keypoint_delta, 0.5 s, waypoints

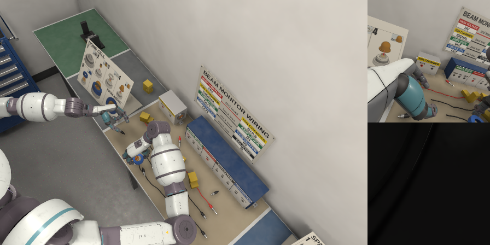R -133 1313 532, -1 100 0, -95 -1 -31, 48, tips 22 21 153, 34 89 154, 8 89 154. L -228 1264 702, 63 63 -46, -59 0 -81, 29, tips 21 -24 153, 22 -92 155, 9 -54 92. Camera 2293, 7 86 50, 100 -8 0

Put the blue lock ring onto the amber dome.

R475505529483500506519500497t501527494i498486497m500488496 L500500500497500496503500503t500500500i500499500m500500500
